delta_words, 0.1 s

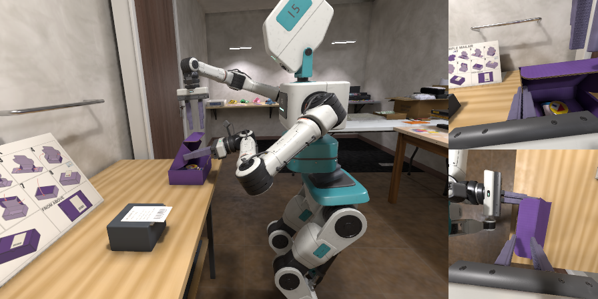R -131 181 1047, 4 100 -2, -99 4 13, 38. L -165 284 932, -97 25 7, 7 -2 100, 2. Base. Camera 1206, -1 27 96, 100 4 0

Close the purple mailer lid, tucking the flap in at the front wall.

R left 12 down 21 near 3 tipaway 1 ccw 1 L left 1 down 1 tipaway 0 close 1 B500500500
